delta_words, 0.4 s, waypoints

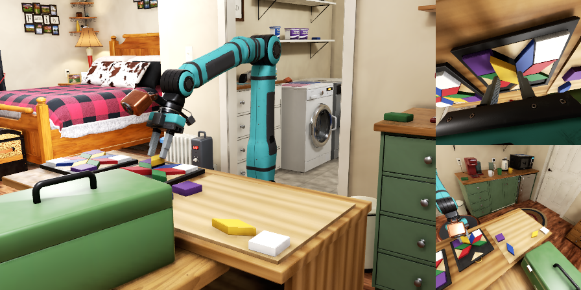R -186 304 1265, -27 89 -37, 80 0 -59, 37. Camera 1250, 0 22 98, 100 2 0

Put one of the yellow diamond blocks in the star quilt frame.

R down 4 tipaway 0 close 10
